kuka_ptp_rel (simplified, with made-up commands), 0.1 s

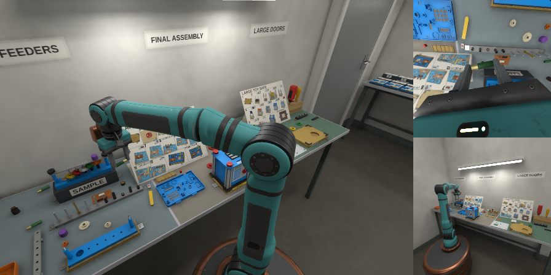R joints -20 -3 98 0 84 16, 597 192 222, 0 0 -100, -7 100 0, 49. Base. Camera -91 412 771, 57 -60 -56, -72 -69 1

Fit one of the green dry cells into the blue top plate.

PTP_REL {A1 1.89, A2 -1.60, A3 1.50, A4 0.15, A5 -0.02, A6 -1.25}
GRIP(38.8)
